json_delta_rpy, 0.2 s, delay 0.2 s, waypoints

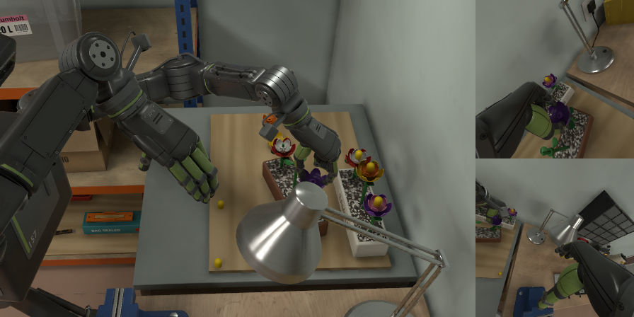R 401 -50 396, 0 1 -100, 97 -25 0, 96, tips 15 -12 123, 21 106 124, 4 106 125, -13 107 122, -28 104 102. L 631 173 187, -2 0 -100, -97 23 2, 22, tips 15 -20 125, 15 -70 125, 6 -44 67, -10 -41 60, -21 -40 54. Base. Camera 567 -610 998, -9 71 -70, 99 13 0

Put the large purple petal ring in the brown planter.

{"right": {"position": {"x": 0.0, "y": -0.2, "z": 0.0}, "rotation": {"roll": 0.0, "pitch": 0.1, "yaw": 0.3}}, "left": {"position": {"x": -0.1, "y": 0.0, "z": -6.0}, "grip": 0.07, "thumb": {"thumb_x": -0.4, "thumb_y": -4.5, "thumb_z": -0.1}, "index": {"index_x": 0.6, "index_y": 5.8, "index_z": -1.1}, "middle": {"middle_x": -0.1, "middle_y": 0.0, "middle_z": 0.9}, "ring": {"ring_x": 0.2, "ring_y": 0.2, "ring_z": 0.2}, "little": {"little_x": 0.8, "little_y": 0.6, "little_z": 0.5}}, "base": {"forward": 0.0, "left": 0.1, "turn_left": 0.0}}
